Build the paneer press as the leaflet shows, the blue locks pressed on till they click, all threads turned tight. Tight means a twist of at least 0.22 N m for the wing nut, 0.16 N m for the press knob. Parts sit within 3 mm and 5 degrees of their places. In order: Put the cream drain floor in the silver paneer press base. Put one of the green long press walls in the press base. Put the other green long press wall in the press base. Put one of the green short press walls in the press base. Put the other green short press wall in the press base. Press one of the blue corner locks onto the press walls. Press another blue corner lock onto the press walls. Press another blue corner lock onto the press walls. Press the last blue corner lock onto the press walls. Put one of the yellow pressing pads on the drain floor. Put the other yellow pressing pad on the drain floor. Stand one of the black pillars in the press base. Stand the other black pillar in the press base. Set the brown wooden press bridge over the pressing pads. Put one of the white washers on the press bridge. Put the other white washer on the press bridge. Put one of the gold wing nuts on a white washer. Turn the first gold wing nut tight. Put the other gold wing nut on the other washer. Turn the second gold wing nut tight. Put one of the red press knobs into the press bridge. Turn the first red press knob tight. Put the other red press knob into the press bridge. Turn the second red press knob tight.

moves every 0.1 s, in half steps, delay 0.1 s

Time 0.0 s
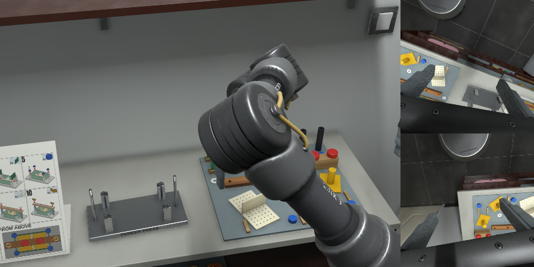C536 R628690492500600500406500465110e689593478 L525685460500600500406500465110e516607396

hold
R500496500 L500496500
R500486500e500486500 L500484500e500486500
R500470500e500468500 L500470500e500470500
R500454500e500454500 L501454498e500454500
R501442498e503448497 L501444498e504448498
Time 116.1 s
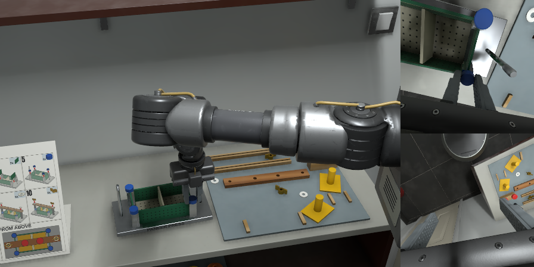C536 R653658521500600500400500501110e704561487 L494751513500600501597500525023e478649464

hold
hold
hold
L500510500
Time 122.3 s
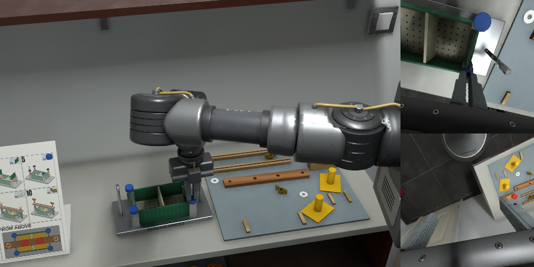C536 R652658522500600500400500501110e704561487 L494748514500600500597500525013e478648464

hold
hold
L499504502
L497512501
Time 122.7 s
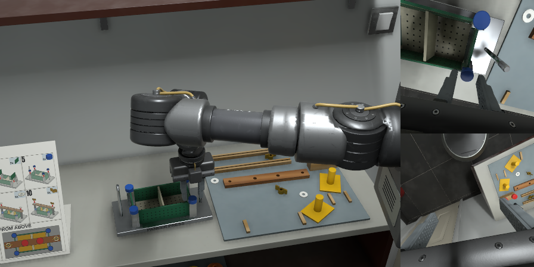C536 R653658521500600500400500501110e704561487 L494747514500600500597500525034e478648463

L499518502
L500514500
hold
hold
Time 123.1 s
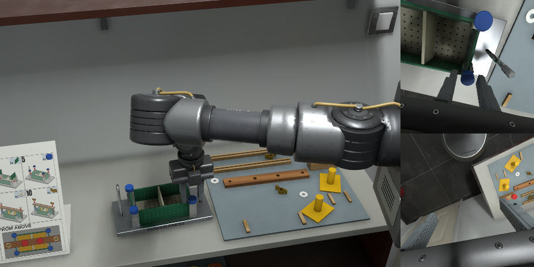C536 R652658522500600500400500501110e704561487 L494750514500600500597500525034e478649464

L501500498500500500466
hold
hold
hold
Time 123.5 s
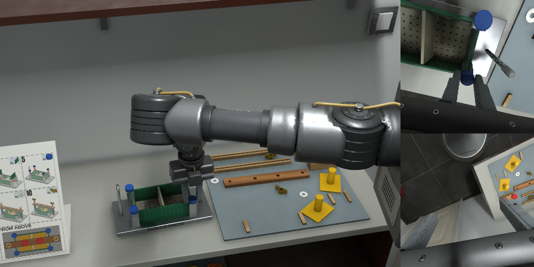C536 R652658522500600500400500501110e704561487 L494750514500600500597500525023e478649464

hold
hold
hold
L500498500
L500496500
hold
L500494500
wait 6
L500494500500500500511
hold
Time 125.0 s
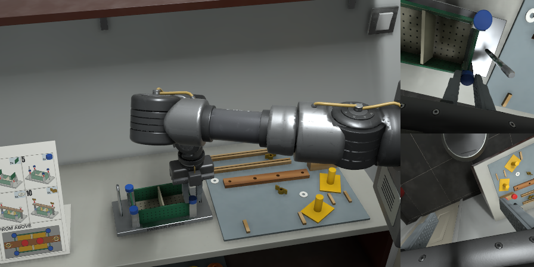C536 R652658522500600500400500501110e704561487 L494750514500600500597500525023e478649464

hold
L500498500
L500494500
L500482500
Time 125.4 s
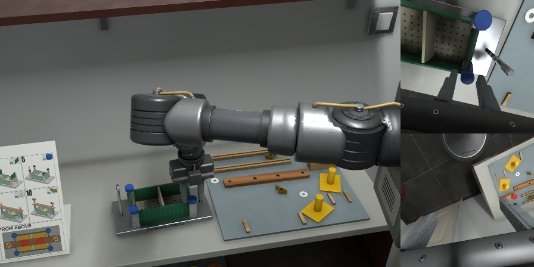C536 R652658521500600500400500501110e704561487 L494749514500600500597500525034e478648464

L510476501
L527476501
L554484502500502500500
L583490505
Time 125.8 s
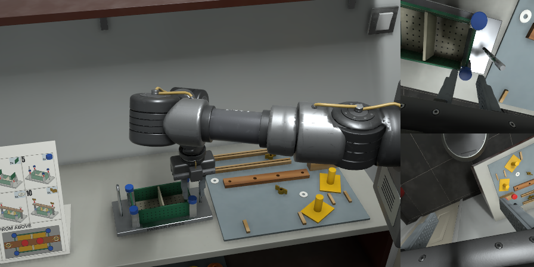C536 R652658521500600500400500501110e704561487 L496746514500600500597500525034e478648463

L607496508
L625500507500502500500e523498580
L631504507500504500500
L633504506
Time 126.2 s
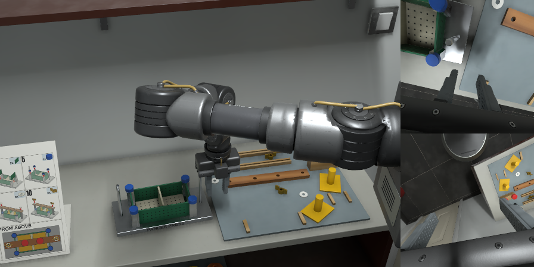C536 R652658522500600500400500501110e704561487 L514745515500600500597500523034e481648473

L635506507498502499504
L635506507498502499500e566510622
L635508508e580512625
L633508506500504500500e593512623
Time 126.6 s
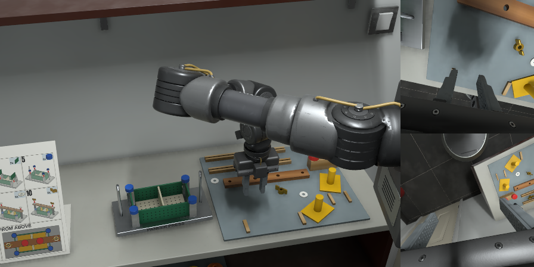C536 R652658521500600500400500501110e704561487 L539746516500600500598500522038e490649494

L633508506e607518618
L633508506e616520610
L623508506501502498500e615518590
L604508504
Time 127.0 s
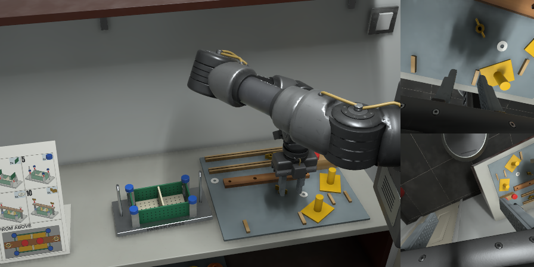C536 R652658522500600500400500501110e704561487 L564747518499600500598501520038e510652517

L577506503
L550504502
L527502501
hold
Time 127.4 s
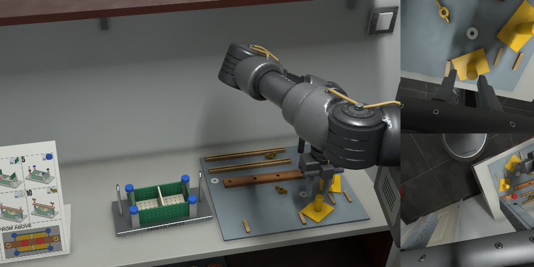C536 R653658522500600500400500501110e704561487 L581749518500600500598500519038e526655528

L503500499
L500500500
hold
L500502500
L500514500
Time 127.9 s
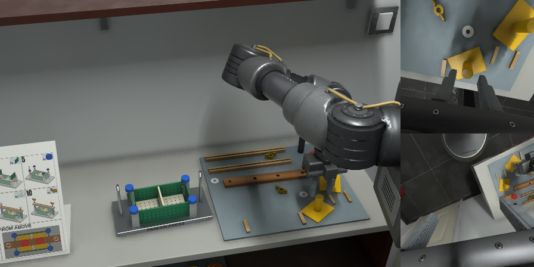C536 R652658522500600500400500501110e704561487 L582749518500600501598500519038e528655528

L500528500
L500532500
L500530500500502500500
L500522500
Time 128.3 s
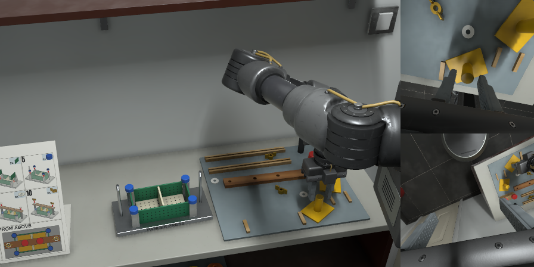C536 R652658522500600500400500501110e704561487 L582754519500600500598500519038e528659528

L500516500
L500508500
hold
hold
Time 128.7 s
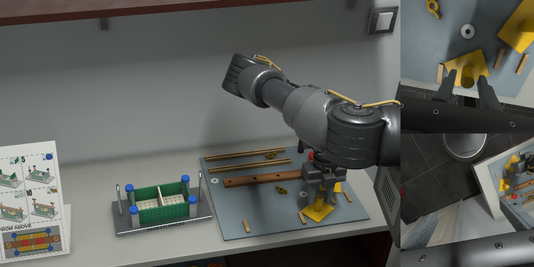C536 R652658522500600500400500501110e704561487 L582757518500600500598500518038e528661527

L500500500500500500462
hold
hold
hold
hold
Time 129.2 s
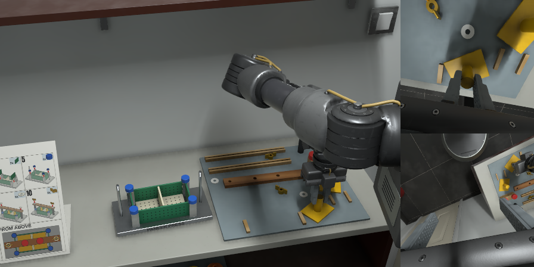C536 R652658522500600500400500501110e704561487 L582757519500600500598500518021e528662527

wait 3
L500484500
L498468499500498500500
L484462497500496500500
L465470492500490500500
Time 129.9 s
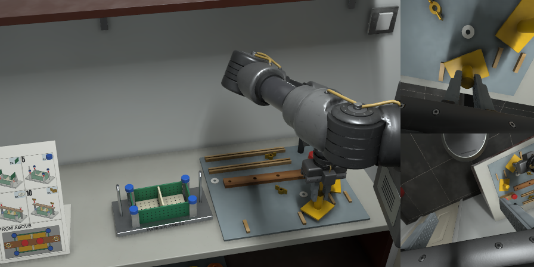C536 R652658522500600500400500501110e704561487 L582753519500600500598500519020e528660528

L434476483500484500500
L406480478500478500500e406476440
L384480475500472500500e387472417
L373478471500470500500e378470394
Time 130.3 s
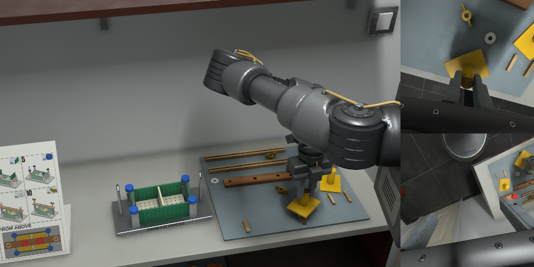C536 R653658522500600500400500501110e704561487 L569748516500600501596500530020e516655521

L371474470500468500500e380472376
L370470472500468500500e389472362
L369466474499468502500e400472355
L369464474499468502500e419474354
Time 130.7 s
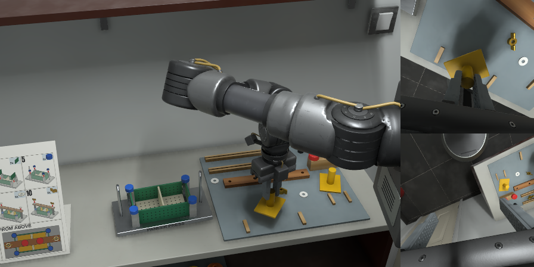C536 R652658522500600500400500501110e704561487 L544743510500600501587499549020e493649499

L371462476500468500500
L370464478500468500500
L369474482500468500500
L368488484499470502500
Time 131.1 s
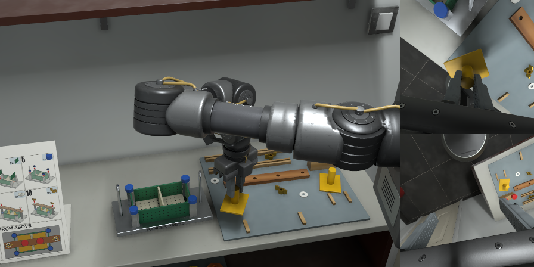C536 R652658522500600500400500501110e704561487 L519737506501600501575499566020e480646470

L369498488499470502500
L368502495499470502500
L368502503499468502500
L368500509499468502500
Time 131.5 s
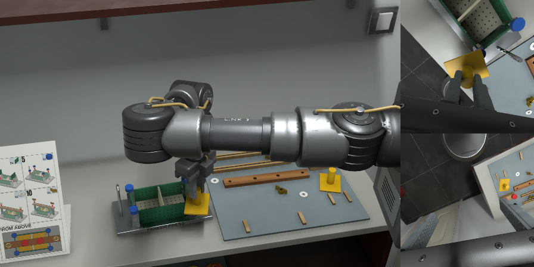C536 R652658522500600500400500501110e704561487 L491736504501600500558500581020e476647449

L371500523499468502500
L379502539499470502500
L403504553501474503500
L432502561501478503500
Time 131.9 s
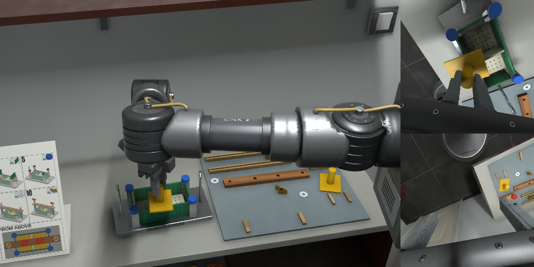C536 R652658521500600500400500501110e704561487 L470736508501600500543500590020e476647451

L461504552501486503500
L482504538499490502500
L495504520
L499502508
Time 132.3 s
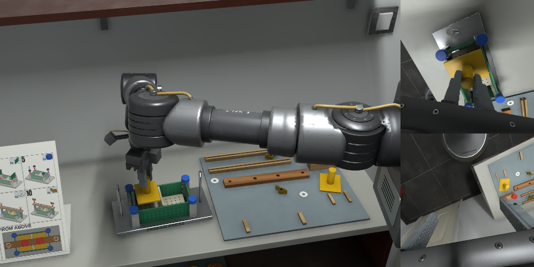C536 R652658522500600500400500501110e704561487 L463737517500600500534500594020e478647462

hold
hold
hold
L503502499
L503506499
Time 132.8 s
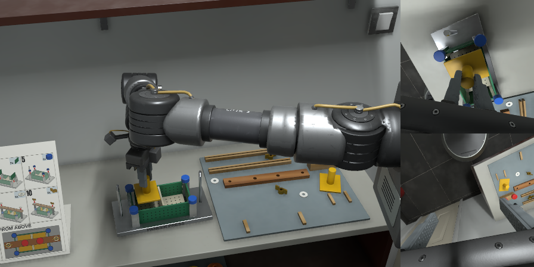C536 R652658522500600500400500501110e704561487 L463738518500600500533500594020e478647463

L501512496e500496500
L501518498e501496504
L500528500
L500538500
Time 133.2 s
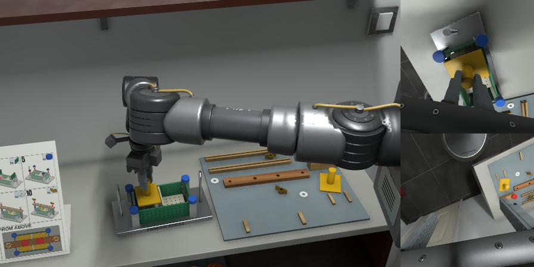C536 R652658521500600500400500501110e704561487 L463740517500600500534500594020e478647464

L500546500
L500548500
L500544500
L501536498
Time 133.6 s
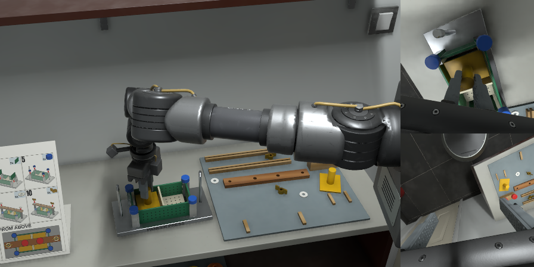C536 R652658522500600500400500501110e704561487 L463749517500600500533500594020e479648467

L501524498
L501516498
L502506501
hold
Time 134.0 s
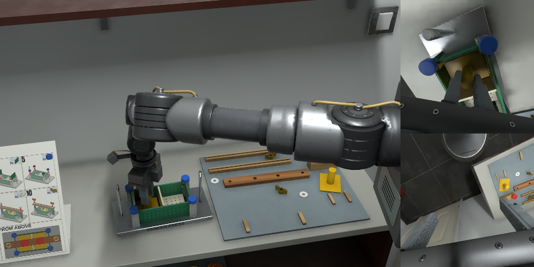C536 R652658521500600500400500501110e704561487 L463753517500600500533500594020e479650468

hold
hold
L499504502500502500512
hold
hold
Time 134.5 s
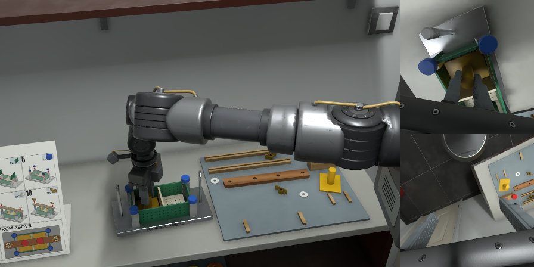C536 R652658521500600500400500501110e704561487 L463753517500600500534500594020e479650469

hold
hold
L500502500
hold
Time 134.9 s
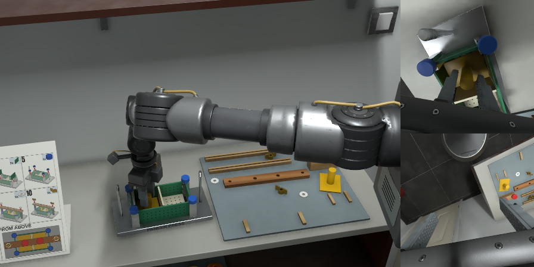C536 R652658522500600500400500501110e704561487 L463754517500600500534500594032e480650469

hold
L503490499
L500478500
L500466500
